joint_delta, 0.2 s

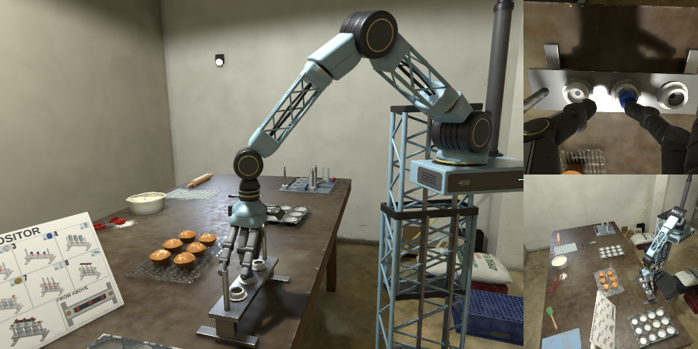R joints 67 51 -16 91 19 39 -67, 212 -719 136, 0 -1 -100, 91 -42 0, 38, tips 0 -32 175, 30 121 160, 0 29 178, -30 124 157. Torso joints 720. Base. Camera 1132 -754 566, -98 8 -20, 9 100 -3

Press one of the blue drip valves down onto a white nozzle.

R505513505493502499498501t500499500i500504496m500500500r500499501
